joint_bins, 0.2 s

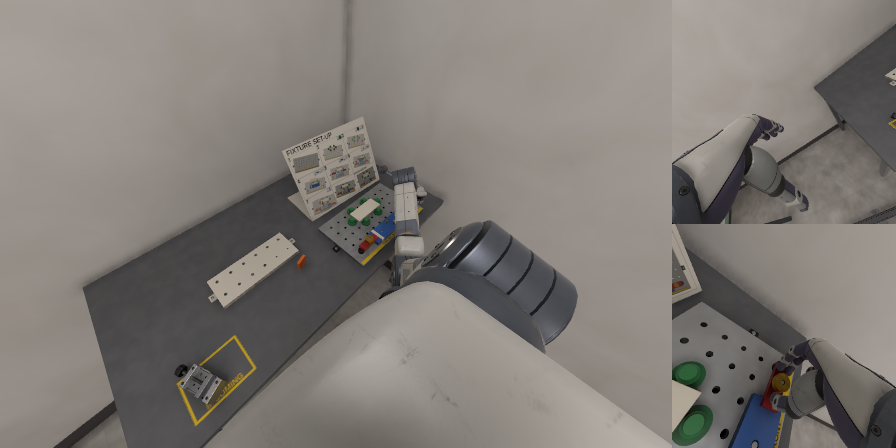R joints 13 22 48 76 -21 -74 43, 363 -720 65, 0 0 -100, -5 -100 0, 33, tips 14 23 124, 24 71 125, 6 71 125, -10 40 64, -21 39 59. L joints -33 71 82 117 89 -103 9, 332 511 484, 0 0 -100, -100 0 0, 96, tips 15 12 123, 21 -106 124, 4 -106 125, -13 -107 122, -28 -104 102. Torso joints 873. Base. Head -45 50. Camera 104 -54 720, 45 -45 -77, -71 -71 0

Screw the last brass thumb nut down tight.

99 143 129 133 209 151 43 89 128 128 128 128 128 128 128 128 128 128 128 129 128 128 128 128 128 128 128 128 128 128 255 128 128 128 128 128 128 128 128 128 128 128 128 128 128 128 128 128 128 128 128 128
